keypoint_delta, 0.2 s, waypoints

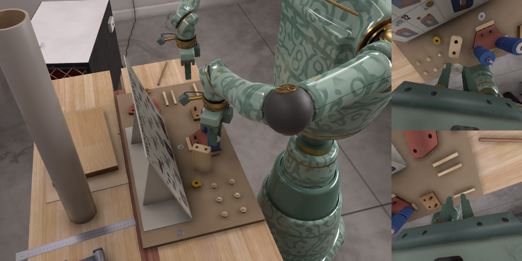R -54 846 1160, 0 100 0, -8 0 100, 20. L 30 808 801, 0 100 -1, 36 1 93, 27. Base. Camera 959, -2 70 72, 100 3 0

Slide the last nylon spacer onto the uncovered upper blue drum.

L494482548490500475509501525 B500500500
